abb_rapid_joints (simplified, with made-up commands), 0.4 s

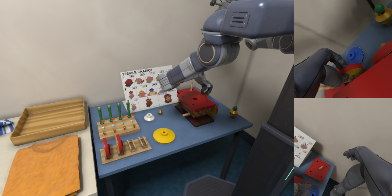R joints 21 84 -39 90 44 -116 37, 544 -144 476, 0 0 -100, 100 0 0, 96, tips 15 -12 123, 21 106 124, 4 106 125, -13 107 122, -28 104 102. L joints 9 51 -85 69 62 -40 -38, 473 -127 69, 26 -4 -97, 0 100 -4, 11, tips 15 -34 124, 24 -59 125, 6 -60 125, -10 -43 56, -22 -42 51. Torso joints 657. Base. Camera -338 618 625, 82 -30 -49, -35 -94 -2
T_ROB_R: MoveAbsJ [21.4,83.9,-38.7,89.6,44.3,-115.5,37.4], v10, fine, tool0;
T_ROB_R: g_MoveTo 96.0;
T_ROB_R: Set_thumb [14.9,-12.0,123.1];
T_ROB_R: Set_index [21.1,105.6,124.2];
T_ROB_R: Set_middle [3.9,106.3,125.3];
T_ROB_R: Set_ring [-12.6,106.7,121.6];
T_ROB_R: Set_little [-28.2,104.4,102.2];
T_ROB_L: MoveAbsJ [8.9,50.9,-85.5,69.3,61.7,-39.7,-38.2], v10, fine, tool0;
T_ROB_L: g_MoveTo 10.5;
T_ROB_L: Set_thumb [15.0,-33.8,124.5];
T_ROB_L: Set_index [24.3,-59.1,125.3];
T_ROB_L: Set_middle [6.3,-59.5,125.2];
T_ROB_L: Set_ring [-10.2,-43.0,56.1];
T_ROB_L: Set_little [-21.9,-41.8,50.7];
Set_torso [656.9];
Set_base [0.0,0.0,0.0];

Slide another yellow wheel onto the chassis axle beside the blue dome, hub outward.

T_ROB_L: MoveAbsJ [8.9,50.9,-85.5,69.2,61.7,-39.8,-38.2], v10, fine, tool0;
T_ROB_L: g_MoveTo 17.2;
T_ROB_L: Set_thumb [15.1,-29.6,124.5];
T_ROB_L: Set_index [24.2,-63.0,125.4];
T_ROB_L: Set_middle [6.4,-63.3,125.4];
T_ROB_L: Set_ring [-10.6,-42.5,55.8];
T_ROB_L: Set_little [-21.5,-41.8,50.6];
Set_base [-0.1,0.1,0.0];
